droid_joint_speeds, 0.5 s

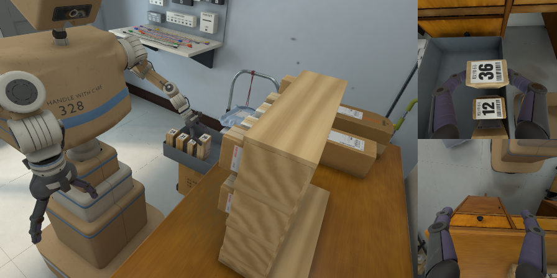R joints 125 42 -106 120 -84 22 76, 349 -279 406, 0 0 -100, 0 100 0, 126, tips 0 -74 146, 0 74 147. L joints -46 40 22 116 -20 -22 139, 295 475 163, 70 1 -72, 1 -100 -1, 64, tips 0 40 146, 0 -41 146. Torso joints 361. Base. Camera 786 -456 915, -36 73 -58, 86 50 8

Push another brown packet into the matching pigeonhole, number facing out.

[0.00, 0.00, 0.00, 0.00, 0.00, 0.00, 0.00, 0.00, 0.000, 0.000, 0.000, 0.000, 0.000, 0.000, -0.08, 0.10, 0.13, 0.17, 0.02, 0.26, -0.22, 0.60, 0.000, 0.000, 0.000, 0.000, 0.000, 0.000, -0.001, 0.000, 0.000, 0.000]
